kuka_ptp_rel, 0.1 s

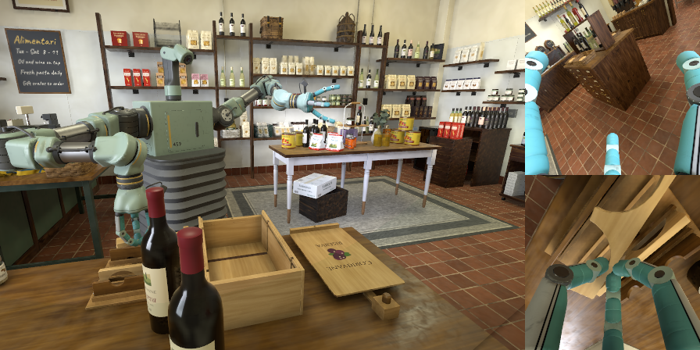R joints 79 65 -82 115 -130 109 -147, 424 -339 923, 0 0 -100, 95 -31 0, 4, tips 0 -13 146, 7 5 144, -6 5 145. L joints 19 117 -19 139 29 -65 -143, 473 479 1258, 95 31 -7, 31 -95 1, 142, tips 0 82 147, 71 -41 147, -71 -41 147. Torso joints 369. Base. Camera 1124 -564 1282, -69 67 -27, 70 72 0

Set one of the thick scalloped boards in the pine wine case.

R: PTP_REL {A1 0.36, A2 0.05, A3 0.01, A4 -0.09, A5 0.12, A6 0.32, A7 -0.30}
R: GRIP(0.0)
R: SET_thumb({thumb_x 0.0, thumb_y 1.1, thumb_z -0.6})
R: SET_index({index_x 1.1, index_y -0.2, index_z 1.0})
R: SET_middle({middle_x -1.1, middle_y -0.2, middle_z 0.1})
